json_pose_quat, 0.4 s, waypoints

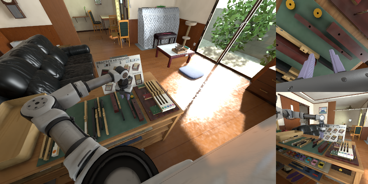R 705 -108 123, 0 -1 -100, -62 -79 0, 38. Base. Camera 245 -29 657, 65 -25 -72, -37 -93 0
{"arm": {"position": [0.705, -0.108, 0.123], "rotation": [0.003, 0.945, -0.326, 0.003], "gripper": 0.038}, "base": [0.000, 0.000, 0.000]}

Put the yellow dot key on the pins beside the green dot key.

{"arm": {"position": [0.701, 0.009, 0.123], "rotation": [-0.001, 0.998, -0.060, 0.001]}}
